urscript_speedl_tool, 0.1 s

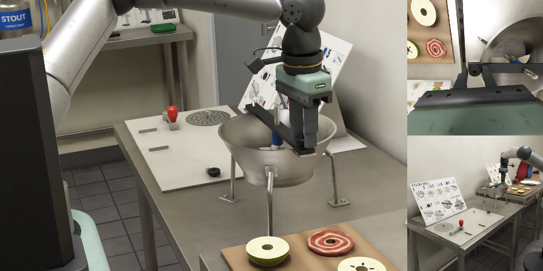R 145 438 1100, 1 100 0, -38 0 92, 34. Base. Camera 1434, -2 36 93, 100 7 0

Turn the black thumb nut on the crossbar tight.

speedl(in_tool([-0.008, -0.010, -0.006, 0.00, 0.00, -1.70]), a=5)
rq_move(162)
set_base([0.000, 0.000, 0.00])
